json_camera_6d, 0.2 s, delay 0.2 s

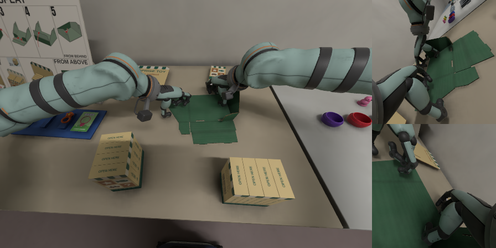R 99 -87 476, -4 58 82, -47 -73 49, 28, tips 12 12 90, 13 68 91, 6 37 63. L -27 -43 433, 13 54 83, -81 55 -23, 30, tips 13 -10 91, 13 -69 91, 5 -37 62. Base. Head 3 29. Camera 327, -2 -61 -79
{"right": {"position": [0.099, -0.087, 0.476], "rotation": [-0.881, 0.364, -0.301, -0.471, -0.731, 0.494], "gripper": 0.028, "thumb": [0.012, 0.012, 0.090], "index": [0.013, 0.068, 0.091], "middle": [0.006, 0.037, 0.063]}, "left": {"position": [-0.027, -0.043, 0.433], "rotation": [0.575, 0.641, -0.508, -0.807, 0.546, -0.225], "gripper": 0.030, "thumb": [0.013, -0.010, 0.091], "index": [0.013, -0.069, 0.091], "middle": [0.005, -0.037, 0.062]}, "base": [0.000, 0.000, 0.000], "head": [0.049, 0.498]}

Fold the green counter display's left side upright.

{"right": {"position": [0.099, -0.082, 0.484], "rotation": [-0.881, 0.362, -0.303, -0.470, -0.734, 0.489], "gripper": 0.033, "thumb": [0.015, 0.007, 0.091], "index": [0.013, 0.069, 0.091], "middle": [0.006, 0.037, 0.063]}, "left": {"position": [-0.026, -0.044, 0.436], "rotation": [0.575, 0.640, -0.509, -0.807, 0.546, -0.226], "gripper": 0.030, "thumb": [0.013, -0.010, 0.091], "index": [0.013, -0.069, 0.091], "middle": [0.005, -0.037, 0.063]}, "base": [0.000, 0.000, 0.000], "head": [0.050, 0.498]}
